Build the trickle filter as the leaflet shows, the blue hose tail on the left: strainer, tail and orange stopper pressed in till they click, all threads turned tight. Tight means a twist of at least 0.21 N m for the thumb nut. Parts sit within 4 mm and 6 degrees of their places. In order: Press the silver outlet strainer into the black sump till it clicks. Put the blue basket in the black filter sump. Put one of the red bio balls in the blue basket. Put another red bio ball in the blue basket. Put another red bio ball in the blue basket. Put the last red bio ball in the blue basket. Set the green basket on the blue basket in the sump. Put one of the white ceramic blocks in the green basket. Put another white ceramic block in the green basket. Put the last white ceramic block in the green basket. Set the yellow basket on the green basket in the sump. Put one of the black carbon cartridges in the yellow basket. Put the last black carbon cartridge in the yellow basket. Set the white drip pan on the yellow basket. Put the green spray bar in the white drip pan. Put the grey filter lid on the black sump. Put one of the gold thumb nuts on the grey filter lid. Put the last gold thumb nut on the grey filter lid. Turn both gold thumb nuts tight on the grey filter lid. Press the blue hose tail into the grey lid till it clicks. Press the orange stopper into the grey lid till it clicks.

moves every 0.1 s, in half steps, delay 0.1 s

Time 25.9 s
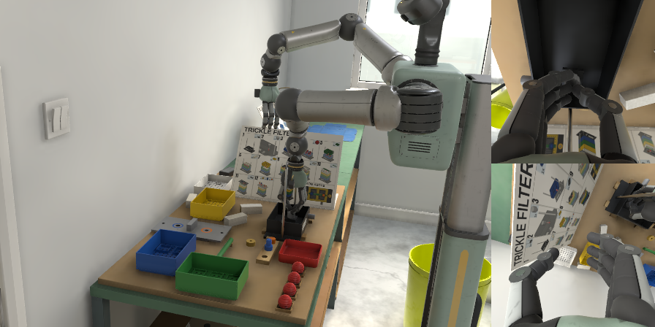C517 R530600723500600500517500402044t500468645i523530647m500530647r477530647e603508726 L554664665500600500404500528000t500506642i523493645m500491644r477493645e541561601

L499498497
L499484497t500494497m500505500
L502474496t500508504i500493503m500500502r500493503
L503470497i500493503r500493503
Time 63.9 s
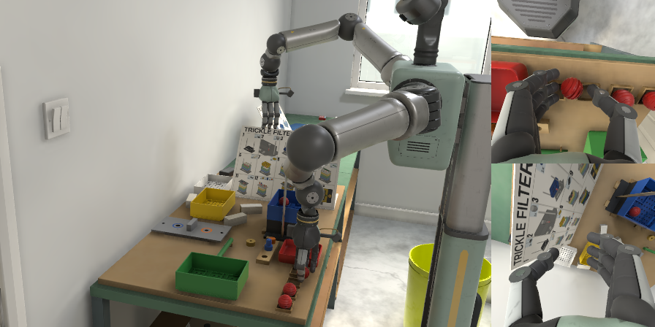C517 R530600723500600500517500402044t500468645i523530647m500530647r477530647e603508726 L553671564500600500472500404042t500531645i523472647m500471646r477471647e542565500

Lt500495500m500505500
Lt500490498i500505499m500504499r500505499
Lt500480493i500510497m500510498r500511497
L502490501t500487496i500507498m500507498r500507498
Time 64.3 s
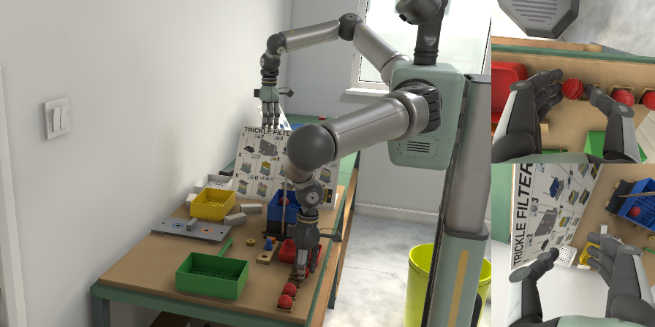C517 R530600723500600500517500402044t500468645i523530647m500530647r477530647e603508726 L553671564500600500472500404033t500525645i523477646m500474646r477477647e542565500

L503474503501500498500t500492498i500504499m500508499
L509460524503500497500t500499500i500499501m500508499r500499501
L520454554505500498500t500500501i500498501m500508499r500498501e468482543
L527454579508500497500t500501500i500497501m500507498r500497501e457482569
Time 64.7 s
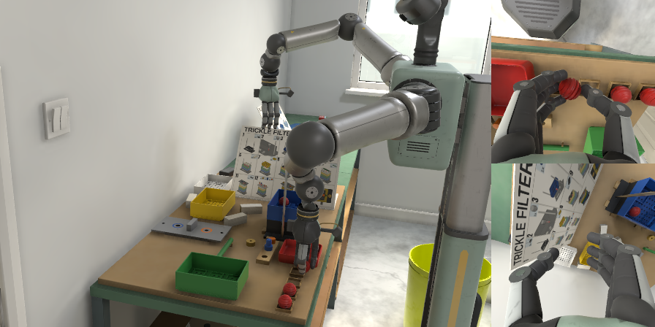C517 R530600723500600500517500402044t500468645i523530647m500530647r477530647e603508726 L554665568501600502472502404032t500521644i523482645m500472647r477482645e539562503

L530452592509500495500m500506499
L532454592507500494500t500501500i500498501m500505499
L534456593507500494500m500504499r500498500
L533454595509500495500i500498500
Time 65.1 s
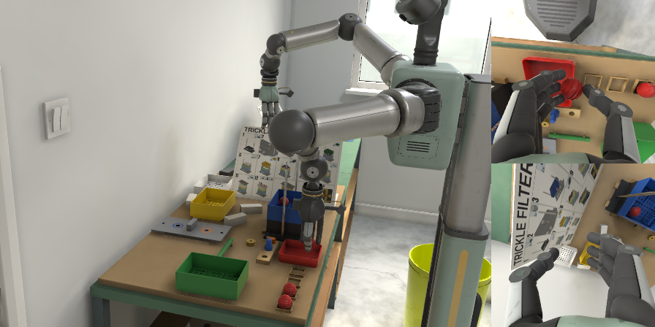C517 R530600723500600500517500402044t500468645i523530647m500530647r477530647e603508726 L560655587504600507472508404033t500525645i523479646m500474647r477480646e530559521

L534454593510500498500i500499500m500503499e472476588
L531454594508500497500
L526458596509500495500t500499500
L515464600509500495500r500499501
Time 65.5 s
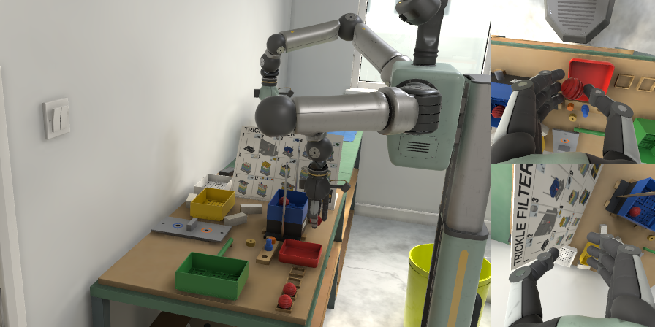C517 R530600723500600500517500402044t500468645i523530647m500530647r477530647e603508726 L566646605506599513472514405033t500525645i523478646m500474647r477479646e526555537

L504472600511500496500
L493478602511500496500t500499500m500502500
L481486603511500496500i500499500e502496560
L472494599509500495500
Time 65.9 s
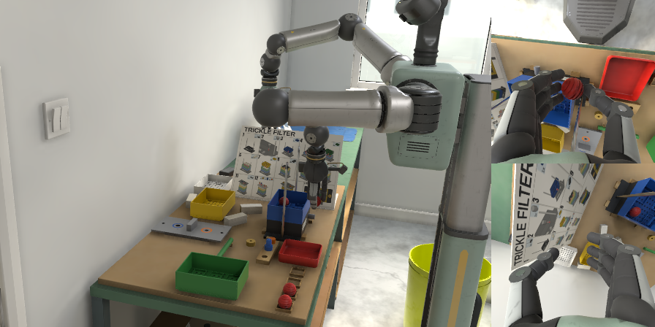C517 R530600723500600500517500402044t500468645i523530647m500530647r477530647e603508726 L567640628510598519473521406033t500526645i523478646m500475647r477478647e525554553

L467498601509500495500
L466506594510500498500
L465516590510500498500
L476528566507500499500
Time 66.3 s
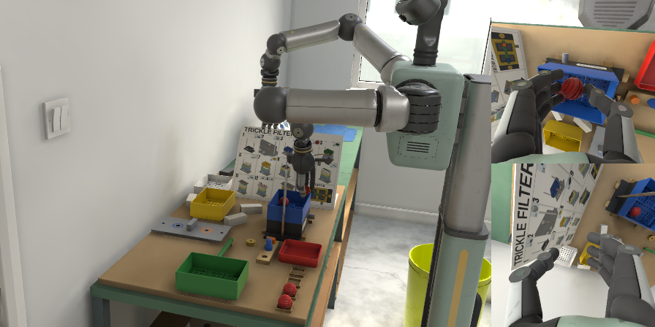C517 R530600724500600500517500402044t500468645i523530647m500530647r477530647e603508726 L560640651513596525474527407034t500526645i523478646m500474647r477478647e526555566

L490534528
L497528503
L502512496
hold
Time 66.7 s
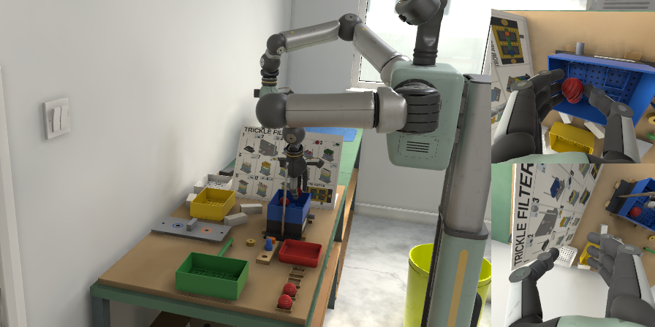C517 R530600724500600500517500402044t500468645i523530647m500530647r477530647e603508726 L557647660514595527474530408034t500526645i523477646m500474647r477478647e528560571

hold
hold
L503512499503498499500
L506524501
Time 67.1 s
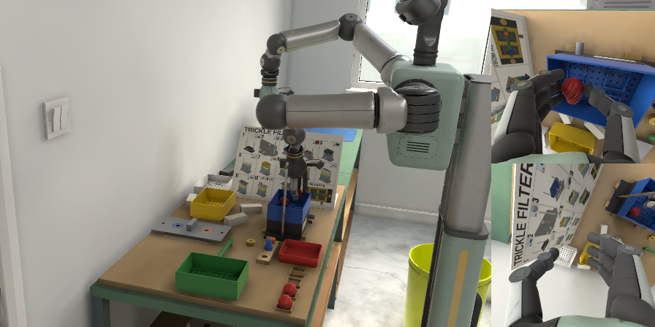C517 R530600724500600500517500402044t500468645i523530647m500530647r477530647e603508726 L557647660514595527474530408034t500526645i523477646m500474647r477478647e528560571

L509532500
L510532502e505514513
L506528501
L503522499
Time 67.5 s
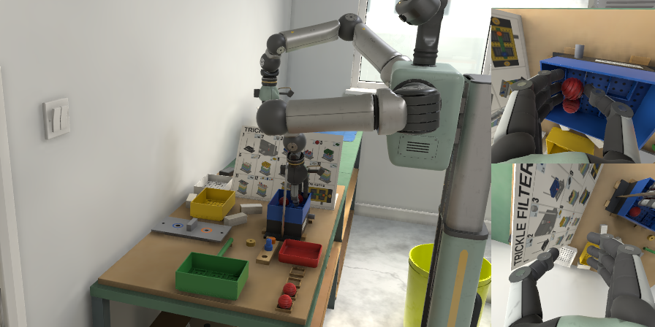C517 R530600723500600500517500402044t500468645i523530647m500530647r477530647e603508726 L558653661515595528475531408034t500526645i523477646m500474647r477478647e528564572

hold
hold
L501498498
hold
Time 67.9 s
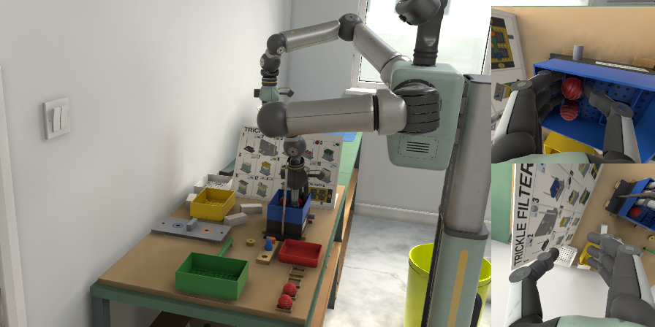C517 R530600723500600500517500402044t500468645i523530647m500530647r477530647e603508726 L559656661515595529475531408034t500526645i523477646m500474647r477478647e529566572

Lt500499500
Lm500501500
Lt500501500m500499500
Li500499500r500499500
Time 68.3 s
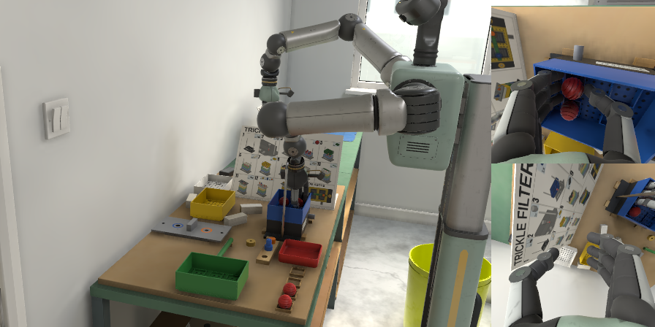C517 R530600724500600500517500402044t500468645i523530647m500530647r477530647e603508726 L559657661515595529475531408034t500526645i523477646m500474647r477478647e529566572

Lt500502500i500498500m500499500r500498500
Lm500498500
Lt500504500i500496500m500496500r500496500
Lr500496500
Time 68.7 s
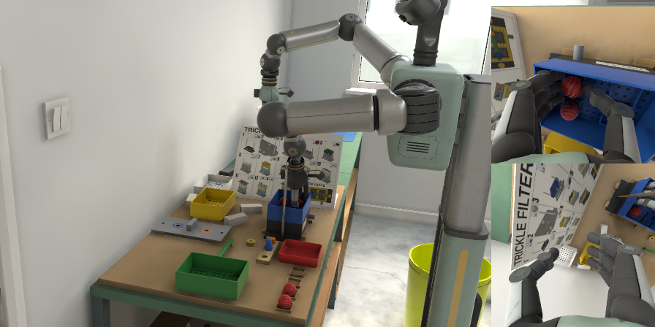C517 R530600724500600500517500402044t500468645i523530647m500530647r477530647e603508726 L559657661515595529475531408038t500528645i523475646m500472647r477476647e529566572

Li500497500m500498500r500496500
Li500498500m500501500
L502496496
L500484496
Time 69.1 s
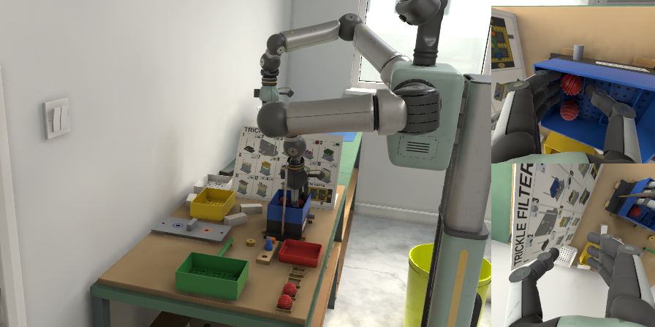C517 R530600724500600500517500402044t500468645i523530647m500530647r477530647e603508726 L559656661515595529475531408042t500530645i523472646m500471647r477472647e529566572

L499466493
L502442481497502501500
L505424467497504501500
L516416453498506504500
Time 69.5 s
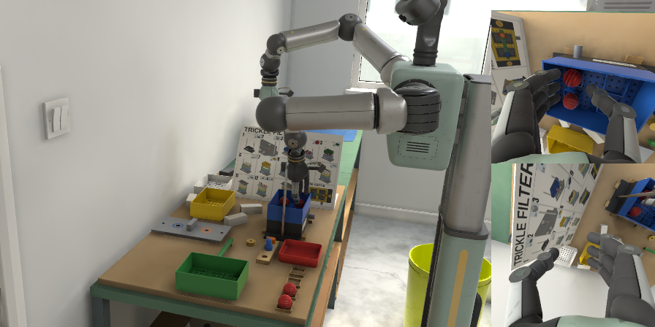C517 R530600724500600500517500402044t500468645i523530647m500530647r477530647e603508726 L559645657514595528474530408041t500530645i523472646m500471647r477472647e527559569

L525420437496508505500
L522426425493512506500e491440457
L513440416493514506500e496442450
L500464406492516508500e494462434
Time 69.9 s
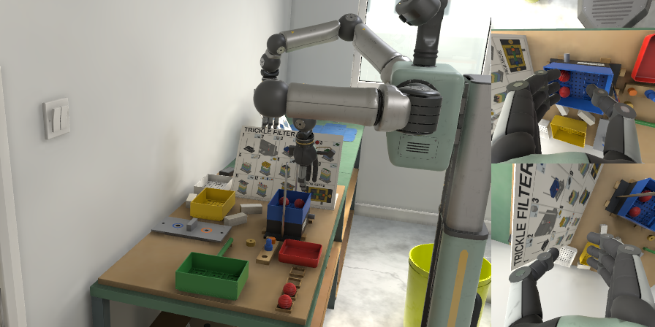C517 R530600723500600500517500402044t500468645i523530647m500530647r477530647e603508726 L562631644512596524466527410041t500530645i523472646m500471647r477472647e525550562

L487488400492518508500e500462430
L478508396491518507500e502464425
L478518396491516505500e506482422
L479524397493514506500
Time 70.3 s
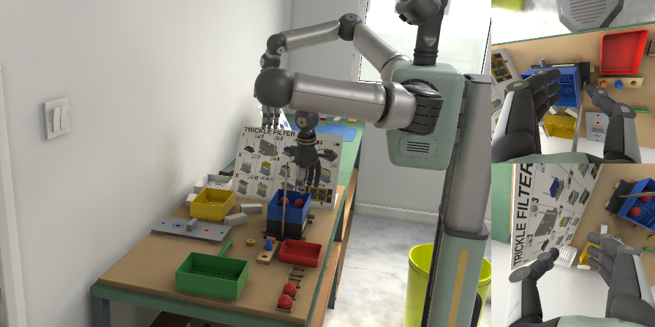C517 R530600723500600500517500402044t500468645i523530647m500530647r477530647e603508726 L559630623509598517454519414041t500530645i523472646m500471647r477472647e525541547

L479528397493512506500
L481532398494510504500
L479532397494512504500
L479530397493512506500e529510414
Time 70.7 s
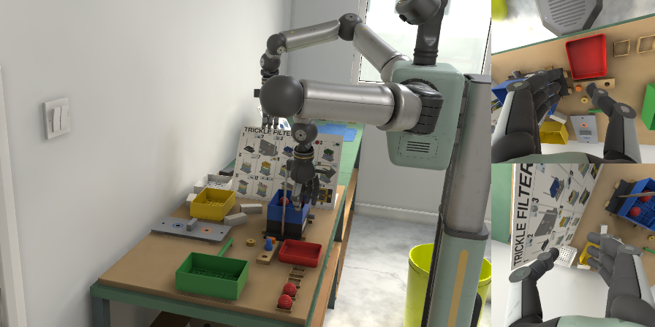C517 R530600723500600500517500402044t500468645i523530647m500530647r477530647e603508726 L553637598506599512444514418041t500530645i523472646m500471647r477472647e529544522

L480530400493510506500
L480530402494510504500
L480532400494512504500
L480532400494512504500
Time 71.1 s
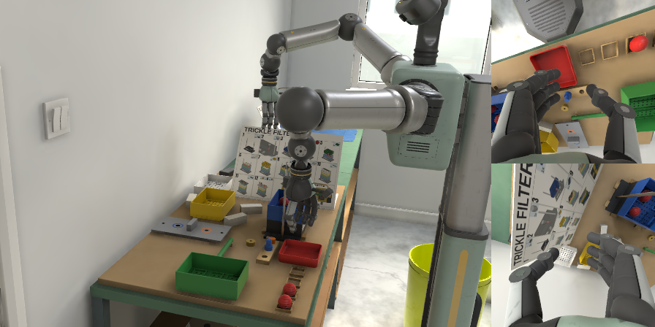C517 R530600723500600500517500402044t500468645i523530647m500530647r477530647e603508726 L549643579504600508438509422041t500530645i523472646m500471647r477472647e536546507

L480530400494512504500
L480532400493510506500e557514433
L480534402493510506500
L481542409494510504500
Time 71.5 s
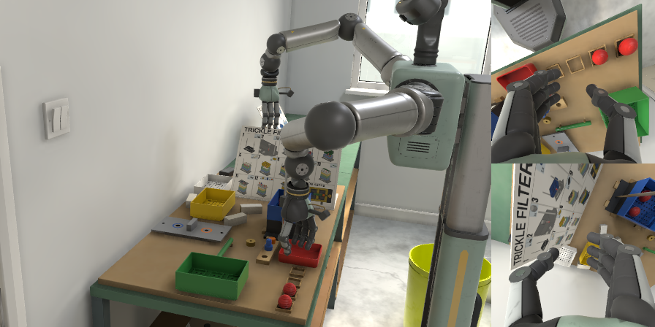C517 R530600723500600500517500402044t500468645i523530647m500530647r477530647e603508726 L544650557502600503432504427041t500530645i523472646m500471647r477472647e549550490

L486548422495510502500
L492546453495506502500
L498536484
L500520500
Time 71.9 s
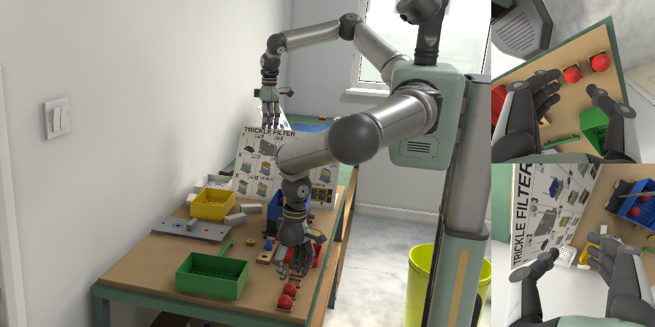C517 R530600723500600500517500402044t500468645i523530647m500530647r477530647e603508726 L541660543501600500428501431041t500530645i523472646m500471647r477472647e559554481

hold
hold
hold
L504508500t500501500i500498501m500499500r500499500
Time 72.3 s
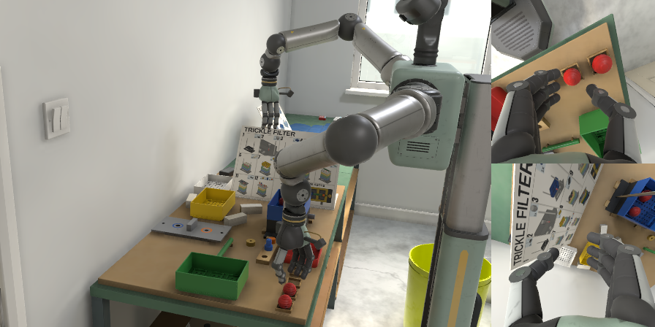C517 R530600723500600500517500402044t500468645i523530647m500530647r477530647e603508726 L541662544501600500428500431041t500530645i523472646m500471647r477472647e558555481

L504520500t500504500i500495501m500496500r500495500
L503532499i500495500
L500536500
L503532499
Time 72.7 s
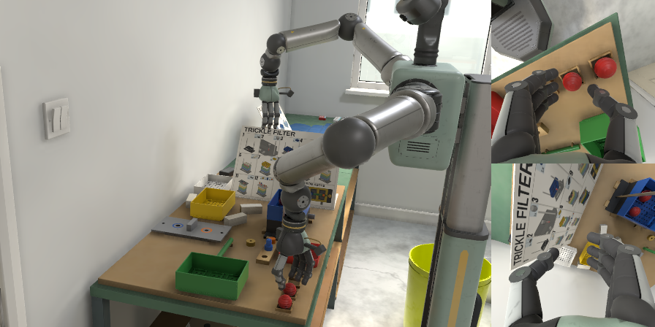C517 R530600723500600500517500402044t500468645i523530647m500530647r477530647e603508726 L541667543501600500428500431047t500533645i523468647m500468647r477468647e557557482

L503524499
L502512501
hold
hold
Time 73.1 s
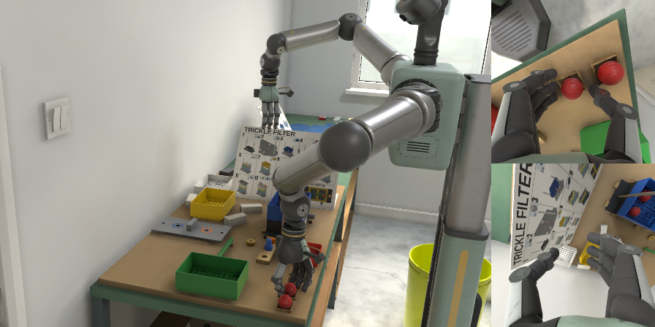C517 R530600723500600500517500402044t500468645i523530647m500530647r477530647e603508726 L541672544501600500428500431049t500534645i523467647m500468647r477467647e556559484

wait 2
Lt500496500i500503500m500504500r500504500
Lt500495500i500505500m500506500r500505500
Lt500495500r500505500
Lt500494500i500505500m500506500r500506500
Lt500495500i500505500r500505500
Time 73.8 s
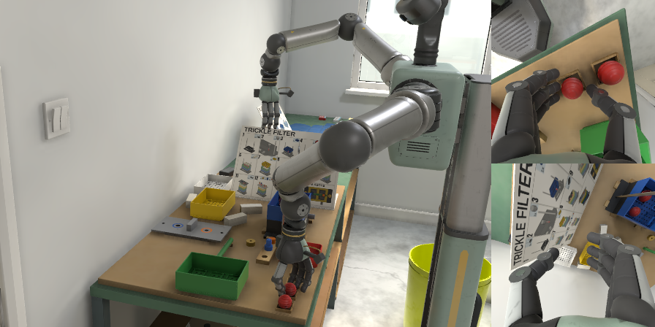C517 R530600723500600500517500402044t500468645i523530647m500530647r477530647e603508726 L541672544501600500428500431040t500530645i523471647m500473647r477471647e556559483

Lt500498500i500501500m500502500r500501500
Lt500491498i500504500m500505499r500505499
Lt500486496i500506499m500508498r500507498
L502492501m500509497
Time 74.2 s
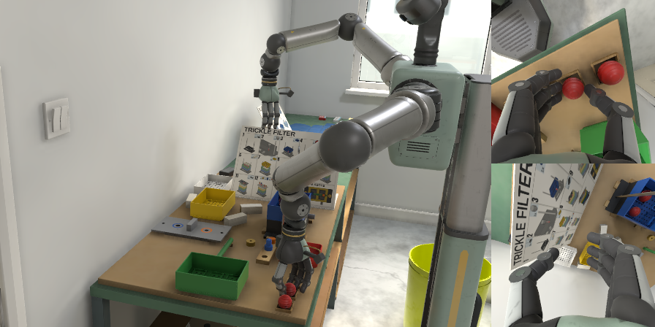C517 R530600723500600500517500402044t500468645i523530647m500530647r477530647e603508726 L541672544501600500428500431033t500525645i523475647m500475647r477476647e556559483

L503476503t500490497i500505499m500509498
L510464526t500495499i500502500m500509498r500501500
L522462560497498501500t500498499i500499500m500509498r500499500
L530464587t500499500m500508498r500498501e425492572
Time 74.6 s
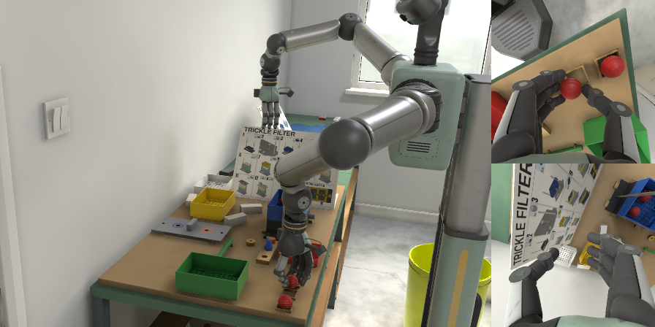C517 R530600723500600500517500402044t500468645i523530647m500530647r477530647e603508726 L544665550500600500428500431032t500522644i523480646m500473647r477481645e552558487

L532464597496498500500t500499500i500497501
L533464599t500499500m500507499r500498501
L536468598498498499500t500499500m500506499
L536468597498498499500t500499500i500499500r500498500e437488625
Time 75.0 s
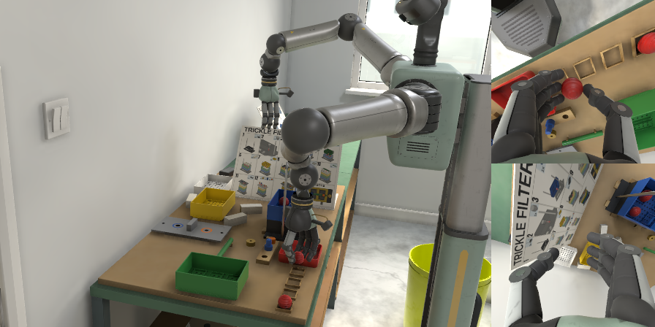C517 R530600723500600500517500402044t500468645i523530647m500530647r477530647e603508726 L549659568500600497429498430032t500524645i523478647m500474647r477479646e539557502

Re495500498 L536466598496498500500i500499500m500505499e439464644
Re495504498 L533466599e453446654
L534468598498498499500e474450644
L532468597498498499500t500499499e489464630
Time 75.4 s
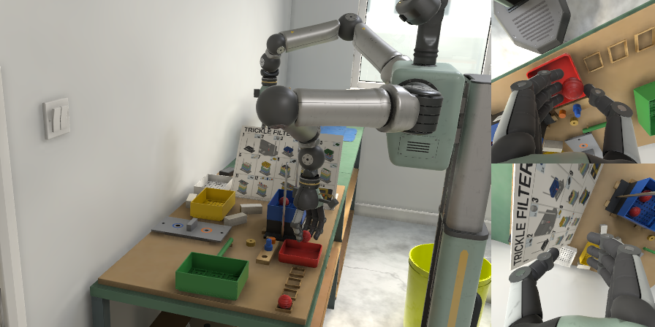C517 R530600723500600500517500402044t500468645i523530647m500530647r477530647e603508726 L557651592500600495430496429033t500525645i523477647m500475647r477478646e525547540

L532470597498498499500e500462624
L529472598498498499500m500504499e511458620
L529474598497498501500e519470615
L529474600497498501500t500498500e526470605
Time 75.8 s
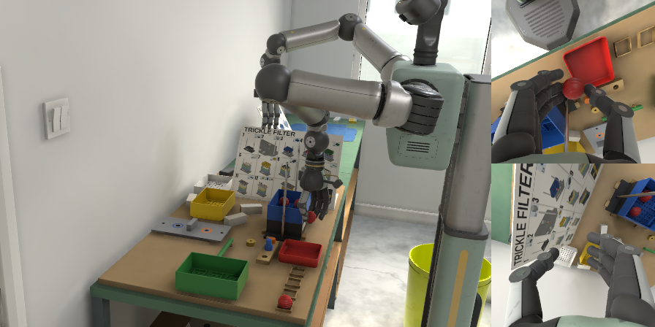C517 R530600723500600500517500402044t500468645i523530647m500530647r477530647e603508726 L564645614500600492431494428033t500526645i523477647m500476647r477477646e527539567

L525474603t500497500m500504499e538462604
L511478601498498499500t500496499m500505499r500501500e538472588
L490480598t500496499m500504499
L461484585499498502500t500497499
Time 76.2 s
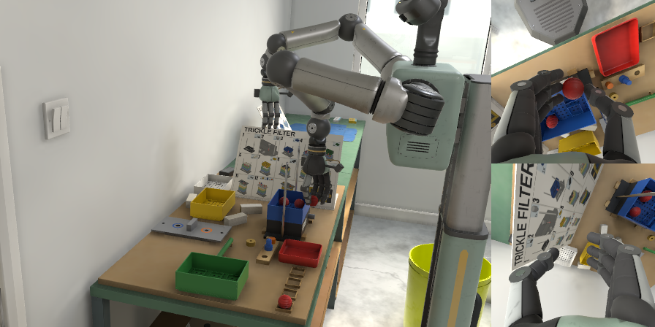C517 R530600724500600500517500402044t500468645i523530647m500530647r477530647e603508726 L566641637500599490432492427032t500526645i523477647m500476647r477478646e535534587

L427490562497498501500r500499500
L410500541497498501500t500498500
L409516528499498502500
L431528518
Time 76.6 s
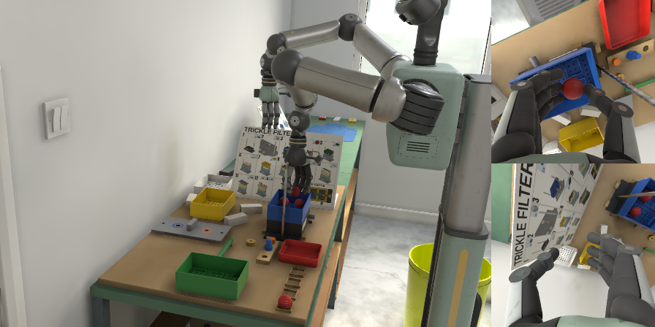C517 R530600723500600500517500402044t500468645i523530647m500530647r477530647e603508726 L548641648500599487433491426033t500526645i523477647m500476647r477477646e537535592

L469534506e504520515
L494528499
hold
hold
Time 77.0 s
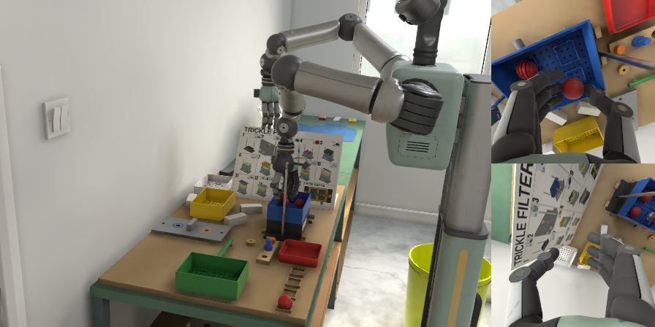C517 R530600724500600500517500402044t500468645i523530647m500530647r477530647e603508726 L544647649500599487433490426033t500526645i523477647m500476647r477477646e538537594

L502498496
hold
hold
hold
L502498495
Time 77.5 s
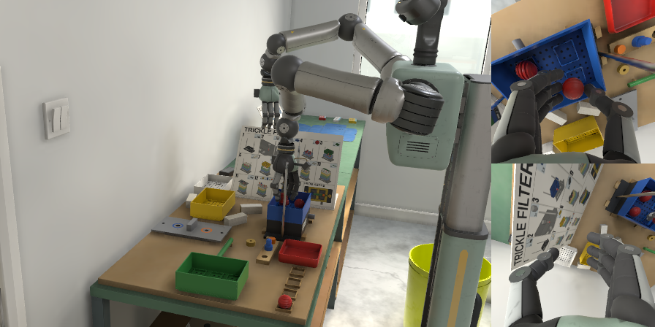C517 R530600724500600500517500402044t500468645i523530647m500530647r477530647e603508726 L544647649499599488433490426033t500526645i523477647m500476647r477477646e538538594

hold
hold
hold
L499512497498500499500
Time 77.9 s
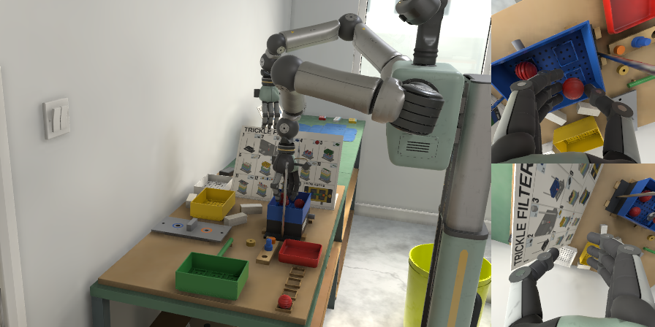C517 R530600723500600500517500402044t500468645i523530647m500530647r477530647e603508726 L544647648499599488433491426033t500526645i523477647m500476647r477477646e537538594

L498524495
L496532494
L494534493
L496530494
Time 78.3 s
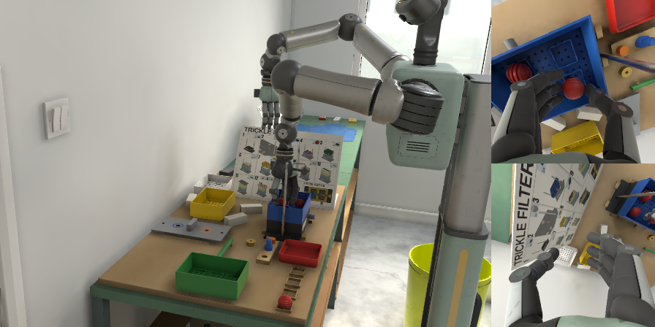C517 R530600724500600500517500402044t500468645i523530647m500530647r477530647e603508726 L543652648500599487433490426033t500526645i523477647m500476647r477477646e537541595

L500522496
L501510498
hold
hold
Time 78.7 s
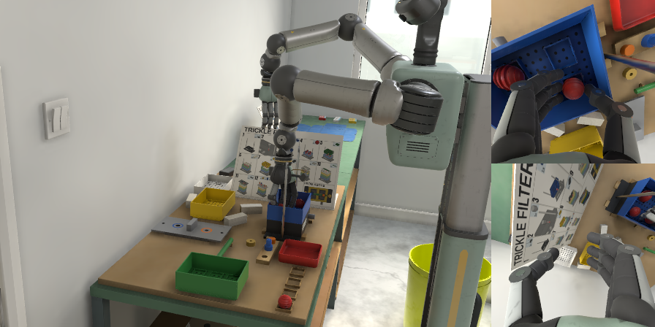C517 R530600723500600500517500402044t500468645i523530647m500530647r477530647e603508726 L543657648500599487433490426033t500526645i523477647m500476647r477477646e537544595

hold
hold
hold
Lt500499500m500502500
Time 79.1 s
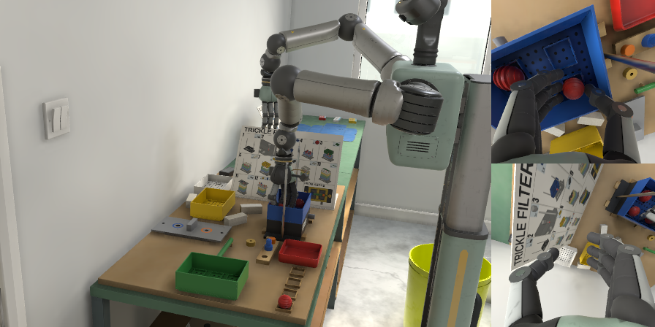C517 R530600724500600500517500402044t500468645i523530647m500530647r477530647e603508726 L543657648500599487433490426033t500526645i523477647m500476647r477477646e537544595

Lt500499500m500500501
Lt500501500i500499500m500499500r500499500
hold
Lt500502500i500498500m500499499r500498500
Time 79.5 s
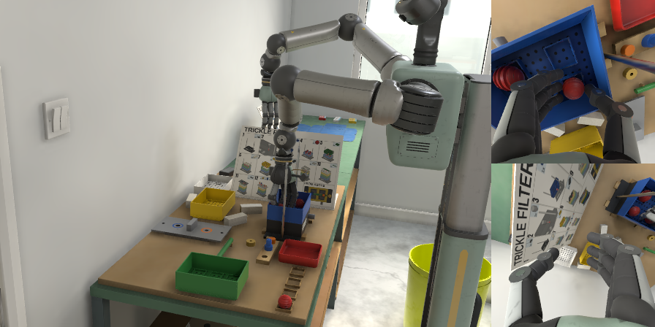C517 R530600723500600500517500402044t500468645i523530647m500530647r477530647e603508726 L543657648500599487433490426035t500527646i523476647m500475647r477476646e537544595

Li500498500m500498500r500498500
L502498496t500504500i500496500m500496500r500496500
Lr500497500
hold
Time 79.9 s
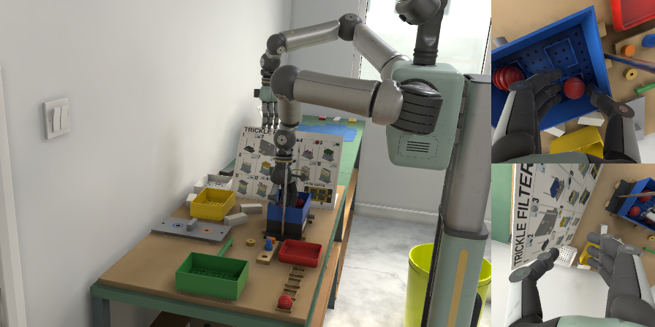C517 R530600724500600500517500402044t500468645i523530647m500530647r477530647e603508726 L543657648500599487433490426040t500530646i523473647m500472647r477473646e537544595

Lt500501499
L503490499
L503476499
L501454498500498500500r500499500
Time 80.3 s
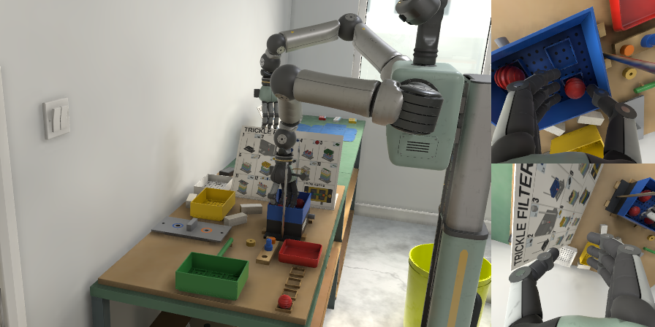C517 R530600724500600500517500402044t500468645i523530647m500530647r477530647e603508726 L543654648500599487433490426042t500531645i523472647m500471647r477473646e537543595

L495430498502496501500t500499500
L481420488502494501500e496444474
L459418469502490501500e490446458
L445428452502488501500e481454437
